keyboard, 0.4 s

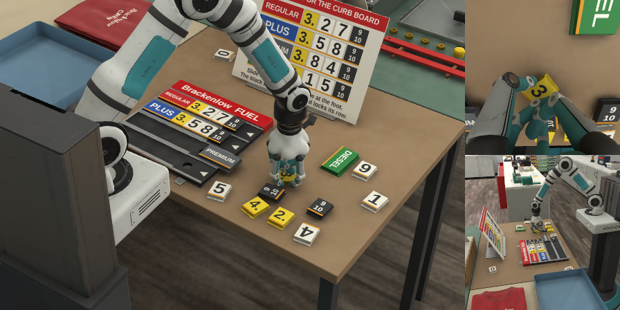R 136 1263 1471, 0 100 2, -6 2 -100, 40, tips 0 -29 148, -20 7 93, 15 23 148, -15 23 149, 13 4 121. Base. Camera 1280, 0 63 78, 100 0 0

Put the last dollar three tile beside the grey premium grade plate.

> a6 r43 q4 x15
